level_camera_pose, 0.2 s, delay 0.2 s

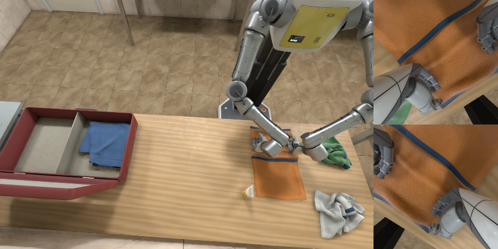R 464 1073 462, 6 39 92, -3 92 -39, 22, tips 15 32 134, 25 69 136, 6 71 136, -11 70 131. L 656 1074 450, 6 40 92, 2 -92 40, 22, tips 15 -32 134, 25 -69 136, 7 -71 136, -11 -70 131. Base. Camera 1117, 1 89 45, 100 -1 0
R616768366506539592497592461022t500500500i500500500m500500500r500500500 L664768363506540592502408540022t500500500i500500500m500500500r500500500 B500500500

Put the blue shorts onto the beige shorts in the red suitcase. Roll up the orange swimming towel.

R615767361506543590497590457050t498489500i500512500m500529498r500512500 L664767357506544590503410544051t498511500i500489500m500470498r500489500
